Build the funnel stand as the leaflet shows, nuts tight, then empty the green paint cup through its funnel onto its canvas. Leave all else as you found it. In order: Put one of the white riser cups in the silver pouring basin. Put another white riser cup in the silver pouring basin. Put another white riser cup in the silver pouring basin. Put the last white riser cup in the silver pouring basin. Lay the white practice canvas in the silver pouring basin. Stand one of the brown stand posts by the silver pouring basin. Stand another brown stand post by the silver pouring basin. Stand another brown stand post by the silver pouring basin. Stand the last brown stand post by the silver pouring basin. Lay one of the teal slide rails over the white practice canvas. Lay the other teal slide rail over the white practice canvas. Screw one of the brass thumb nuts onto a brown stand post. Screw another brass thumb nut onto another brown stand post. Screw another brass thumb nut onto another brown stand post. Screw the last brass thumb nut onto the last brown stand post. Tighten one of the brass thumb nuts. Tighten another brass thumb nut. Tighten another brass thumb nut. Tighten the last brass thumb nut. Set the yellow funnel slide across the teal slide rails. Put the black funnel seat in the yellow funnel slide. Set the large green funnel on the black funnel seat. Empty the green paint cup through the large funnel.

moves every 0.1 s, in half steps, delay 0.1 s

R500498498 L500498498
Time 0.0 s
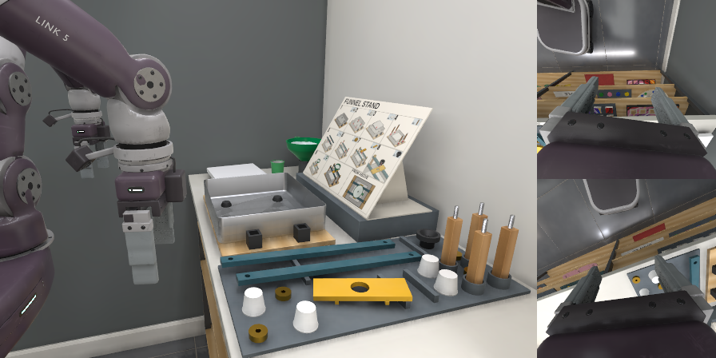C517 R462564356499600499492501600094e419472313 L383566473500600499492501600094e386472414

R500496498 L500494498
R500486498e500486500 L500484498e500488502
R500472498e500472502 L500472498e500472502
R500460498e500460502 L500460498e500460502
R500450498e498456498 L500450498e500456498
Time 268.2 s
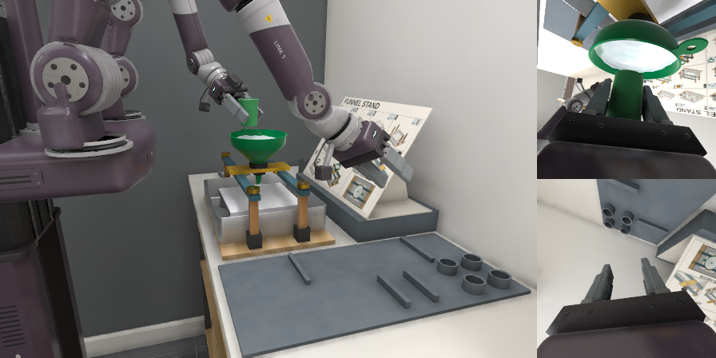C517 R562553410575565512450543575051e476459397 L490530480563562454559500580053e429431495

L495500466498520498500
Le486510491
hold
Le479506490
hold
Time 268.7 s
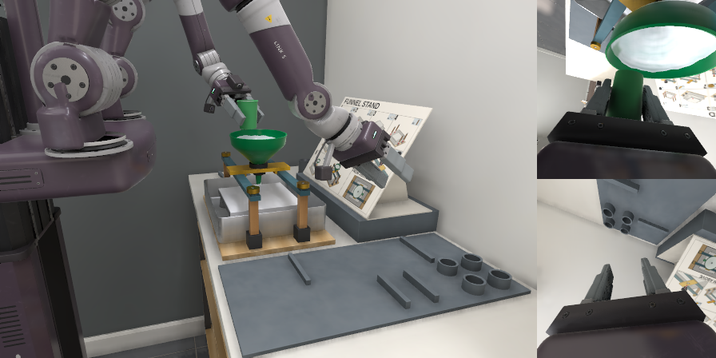C517 R562553410575565512450543575051e476459397 L489531472555561444571500570053e432432494

hold
L497496497495494507500
L497494495488486513500
L496492491481480516500
L497490486474474520500
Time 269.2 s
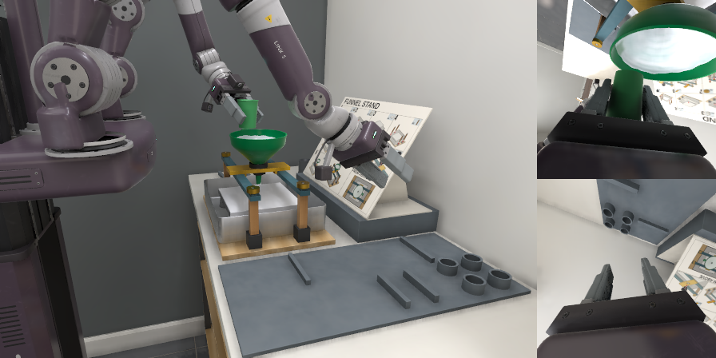C517 R562553410575565512450543575051e476459397 L489530472555562444566509575053e431431493

L501490484468472521500
L501490485464470522500
L501492487462470523500
L503492487460470523500
L503494487460472523500
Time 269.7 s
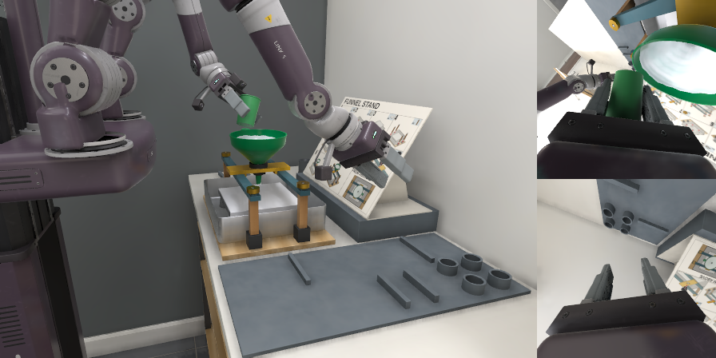C517 R562553410575565512450543575051e476459397 L490528468558556441539544581053e432431493

L504496489462474523500
L505496493463476520500
L503498495465480520500
L503498495467480517500
L503500497467482517500
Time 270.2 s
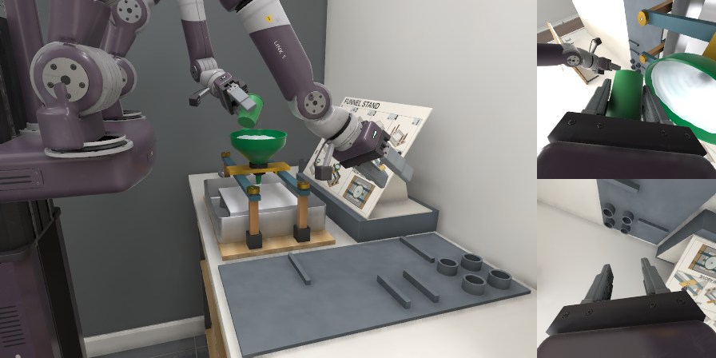C517 R562553410575565512450543575051e476459397 L491528466562547437510575566053e436434495

L503500497469484517500
L504502499469484517500
L504502499470486515500
L502502502470486515500
L502502502473488516500
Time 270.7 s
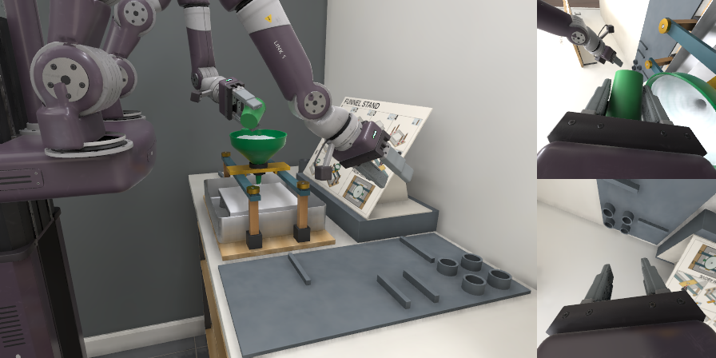C517 R562553410575565512450543575051e476459397 L493528465565538434489590542053e442438498

L502502502473488516500
L503500503472488514500
L503500503473490516500
L503498503473490516500
L503494505471490517500
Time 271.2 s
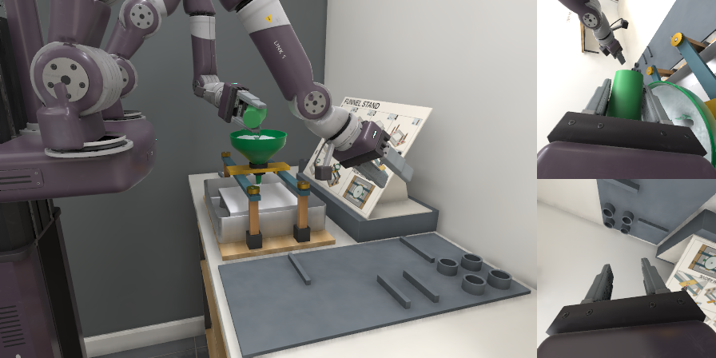C517 R562553410575565512450543575051e476459397 L494529466566531432471594516053e446442502

L501494506471490517500
L501492506473492516500
L501490506473492518500
L504490507473492518500
L504492507473492518500
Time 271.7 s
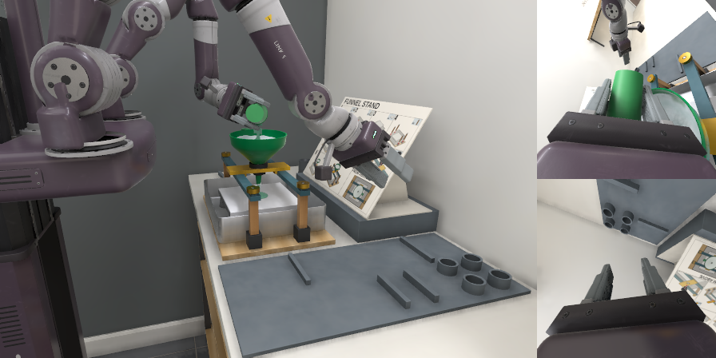C517 R562553410575565512450543575051e476459397 L495527468568525431456589488053e448445504

L502490508473492518500
L502490508473492518500
L502492508474494520500
L502492508474494520500
L501494506476494520500
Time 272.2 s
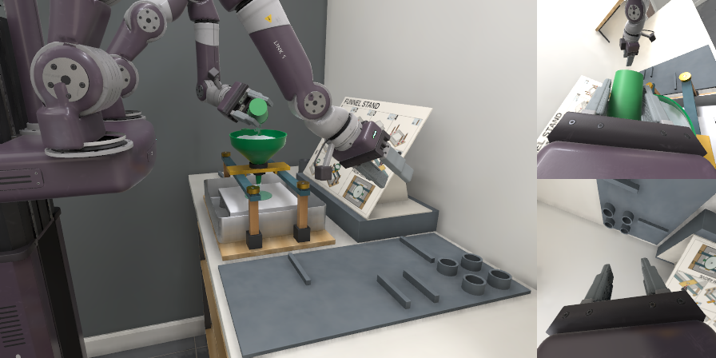C517 R562553410575565512450543575051e476459397 L497525470568520430442574465053e449446507

L501494506479494517500
L501496504485496514500
hold
L498498500
L498498500500500500500
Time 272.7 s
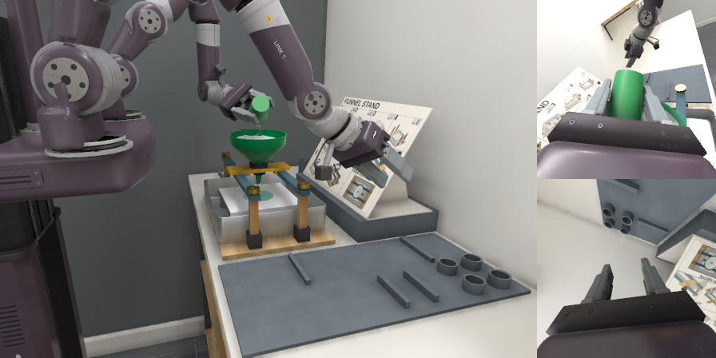C517 R562553410575565512450543575051e476459397 L497525471569518430436561453053e449446508

hold
hold
hold
hold
hold
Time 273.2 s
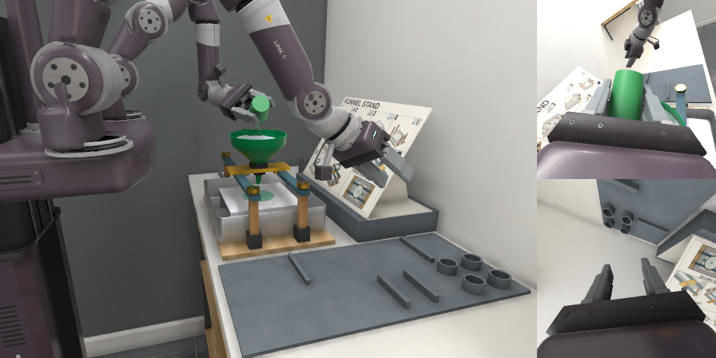C517 R562553410575565512450543575051e476459397 L497525471569518430436561453053e449446508

hold
hold
hold
hold
hold
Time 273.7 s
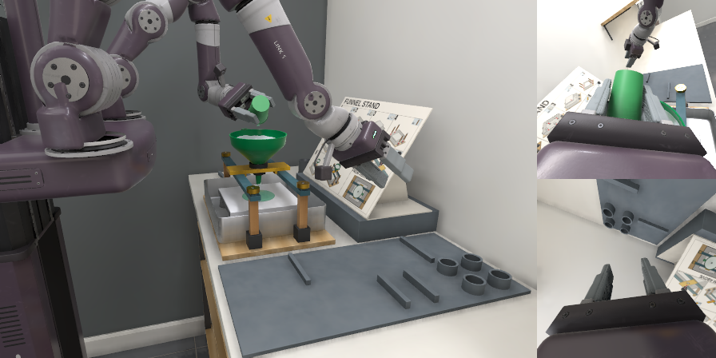C517 R562553410575565512450543575051e476459397 L497525471569518430436561453053e449446508

hold
hold
hold
hold
hold
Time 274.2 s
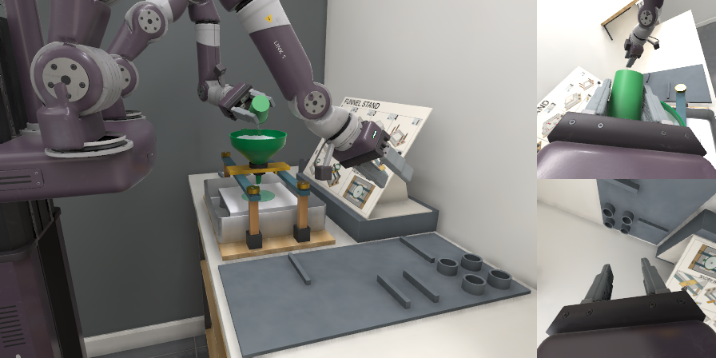C517 R562553410575565512450543575051e476459397 L497525471569518430436561453053e449446508

hold
hold
hold
hold
hold
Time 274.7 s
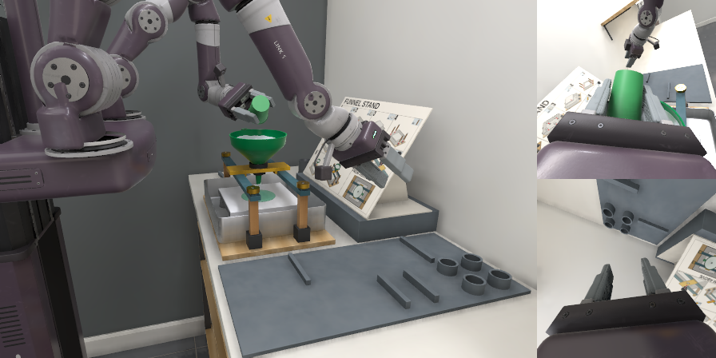C517 R562553410575565512450543575051e476459397 L497525471569518430436561453053e449446508

hold
hold
hold
hold
hold
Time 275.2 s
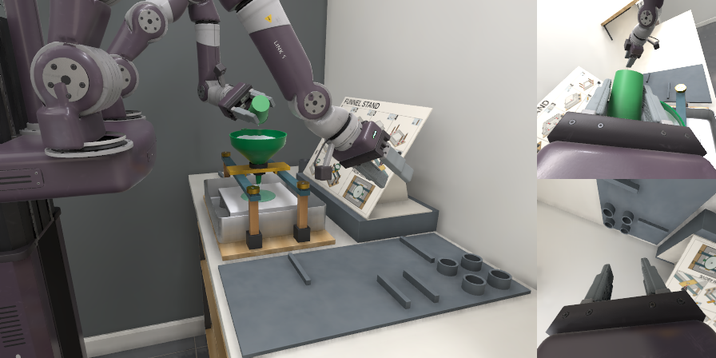C517 R562553410575565512450543575051e476459397 L497525471569518430436561453053e449446508

hold
hold
hold
hold
hold
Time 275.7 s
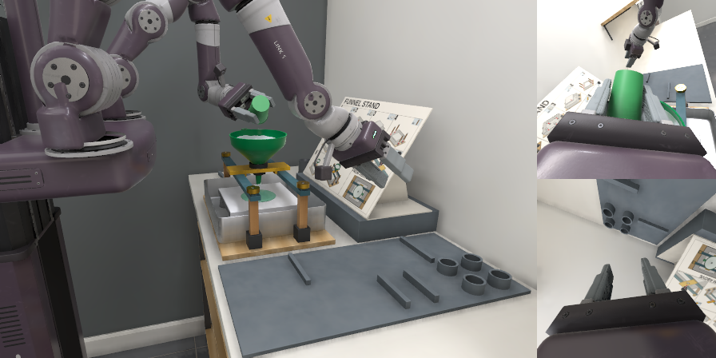C517 R562553410575565512450543575051e476459397 L497525471569518430436561453053e449446508

hold
hold
hold
hold
hold
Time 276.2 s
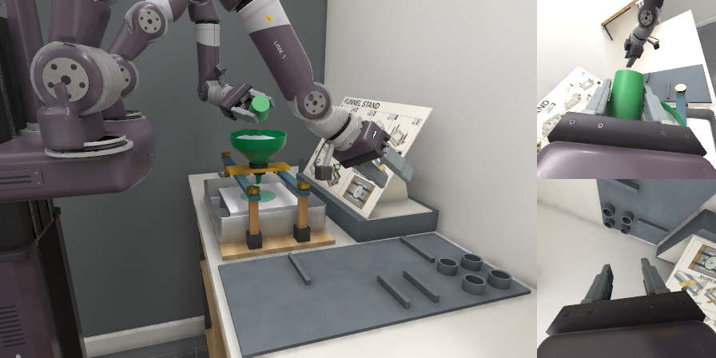C517 R562553410575565512450543575051e476459397 L497525471569518430436561453053e449446508

hold
hold
hold
hold
hold
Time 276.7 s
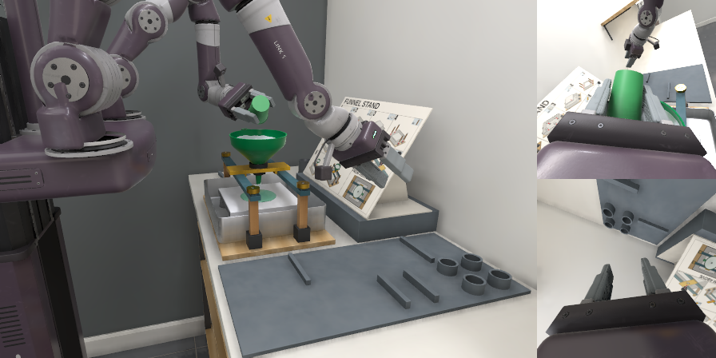C517 R562553410575565512450543575051e476459397 L497525471569518430436561453053e449446508

hold
hold
hold
hold
hold
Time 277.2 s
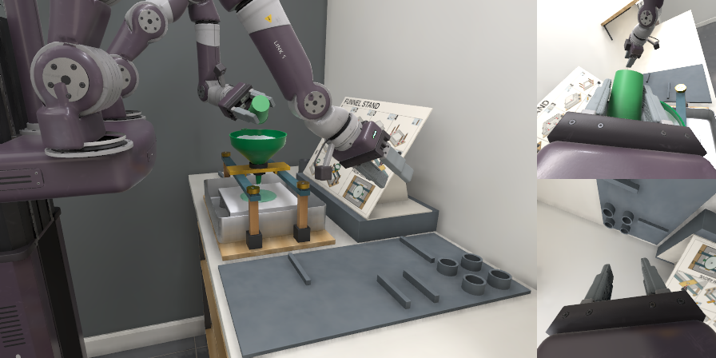C517 R562553410575565512450543575051e476459397 L497525471569518430436561453053e449446508

L495502495516504488500
L492508490535510474500
L488512484549514463500
L488512482558516457500
L486510483564520456500
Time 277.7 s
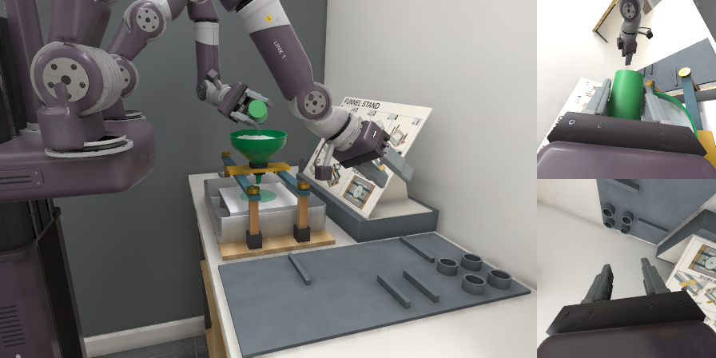C517 R562553410575565512450543575051e476459397 L496527469568523430448582477053e448445506

L484506485564522456500
L485502489565526457500
L486500491565528459500
L487498495565530459500
L487496497563530462500
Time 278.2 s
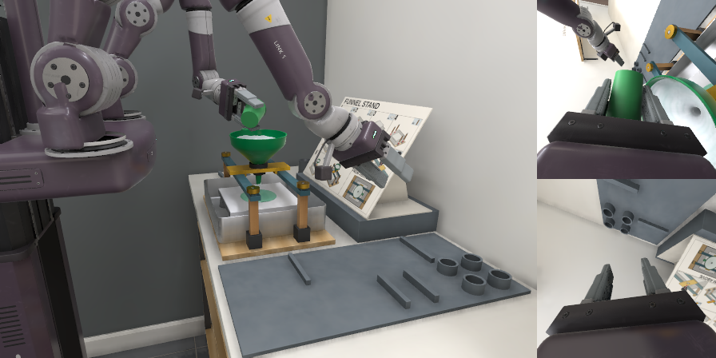C517 R562553410575565512450543575051e476459397 L493528466564537433487591539053e443440500

L486496503563532462500
L487498507563536462500
L488500511562538464500
L491502514560538465500
L493504526558536465500
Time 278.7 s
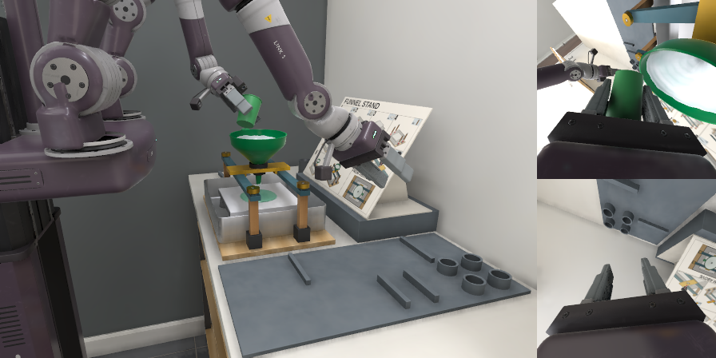C517 R562553410575565512450543575051e476459397 L490528468559553439534552578053e434433494

L494506540553528468500
L496504568539500479500
L500500594525470491500
L500498606514452497500
L501498610508446500500
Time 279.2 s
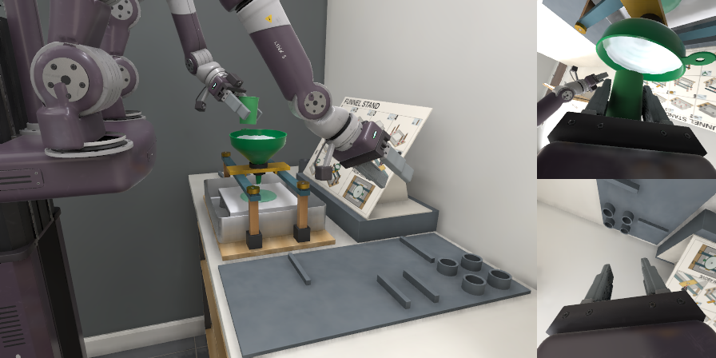C517 R562553410575565512450543575051e476459397 L490529484568561459542514590053e427431495

L500498613506444501500
L500498615506442501500
L498496615506442501500
L497496617506444501500
L495494622506444501500
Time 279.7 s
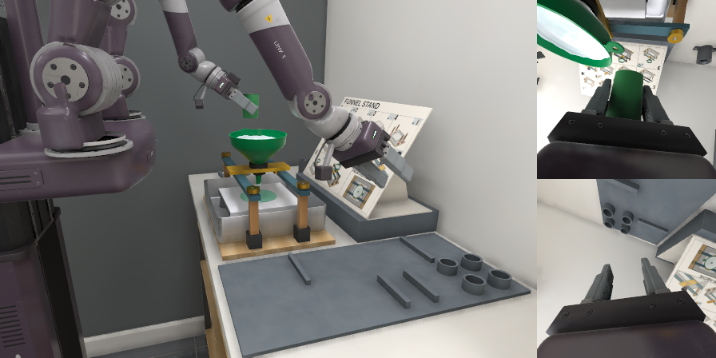C517 R562553410575565512450543575051e476459397 L490529514578562499494508599053e422430497

L494496626506442501500
L495504630507442503500
L498516631507444503500
L503532628507448503500
L507550619507452505500
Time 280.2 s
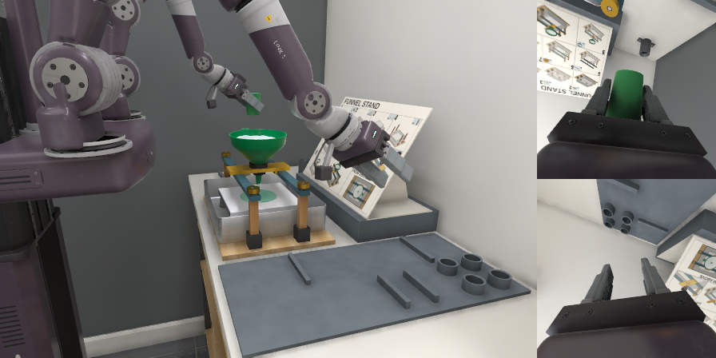C517 R562553410575565512450543575051e476459397 L490531548568563539449502586053e425433502

L516570603504466501500
L524588585502478498500
L531600567
L535608550500494498500
L537610541
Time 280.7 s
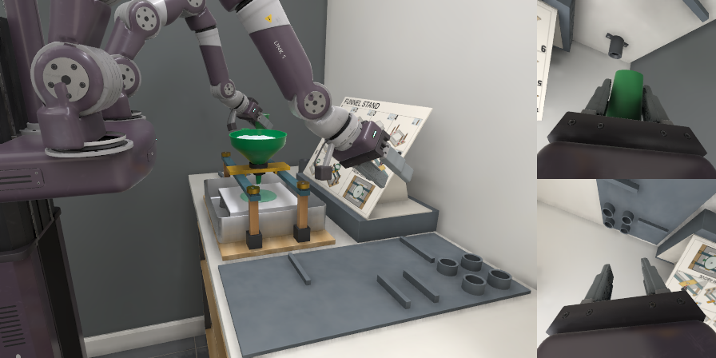C517 R562553410575565512450543575051e476459397 L497553571557562554432500573053e442451519

L539612537
L538612535
L538612533
L533606530
L526594525
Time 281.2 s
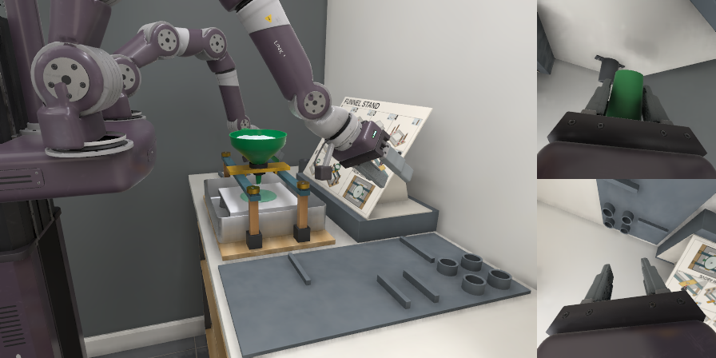C517 R562553410575565512450543575051e476459397 L507583582557562554431500572053e454480530

L515574513
L505552503502498500500
L499526496
L497508497
hold
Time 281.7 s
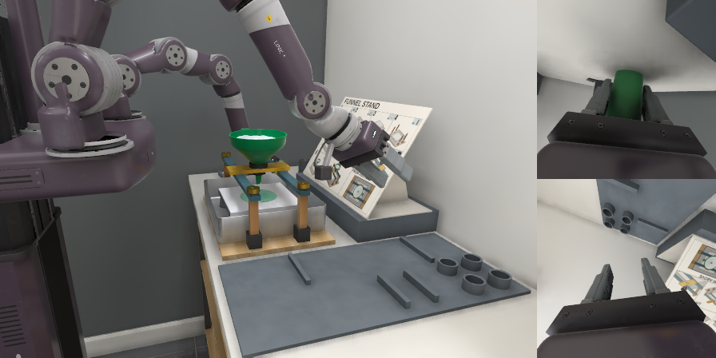C517 R562553410575565512450543575051e475459397 L510598585556562555431499572053e457499533

hold
hold
hold
L499496496
hold
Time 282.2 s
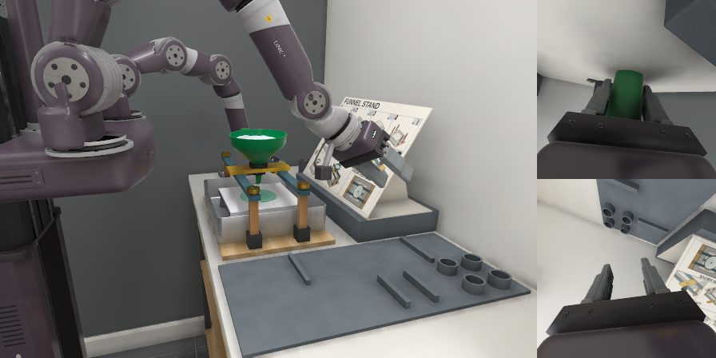C517 R562553410575565512450543575051e476459397 L510598585556562555430499572053e457499533

hold
L500498498
hold
hold
hold
